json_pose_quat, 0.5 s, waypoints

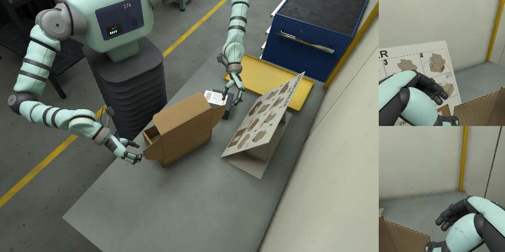R 534 -213 1045, 15 69 -71, 98 -21 -1, 29, tips 12 19 104, 18 60 105, 3 61 105. L 538 200 1041, 14 -69 -71, -98 -20 0, 30, tips 13 -18 104, 17 -61 105, 3 -61 105. Base. Camera 969 -314 1773, -47 34 -81, 59 81 1
{"right": {"position": [0.534, -0.213, 1.045], "rotation": [0.241, -0.720, -0.579, -0.296], "gripper": 0.029, "thumb": [0.012, 0.019, 0.104], "index": [0.018, 0.060, 0.105], "middle": [0.003, 0.061, 0.105]}, "left": {"position": [0.538, 0.200, 1.041], "rotation": [0.241, 0.714, -0.586, 0.296], "gripper": 0.030, "thumb": [0.013, -0.018, 0.104], "index": [0.017, -0.061, 0.105], "middle": [0.003, -0.061, 0.105]}, "base": [0.000, 0.000, 0.000]}

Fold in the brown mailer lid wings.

{"right": {"position": [0.536, -0.199, 1.025], "gripper": 0.021, "thumb": [0.012, 0.023, 0.105], "index": [0.018, 0.056, 0.105], "middle": [0.003, 0.056, 0.105]}, "left": {"position": [0.546, 0.183, 1.026], "rotation": [0.235, 0.714, -0.588, 0.299], "gripper": 0.020, "thumb": [0.013, -0.022, 0.104], "index": [0.017, -0.056, 0.105], "middle": [0.003, -0.056, 0.105]}, "base": [0.000, 0.000, 0.001]}
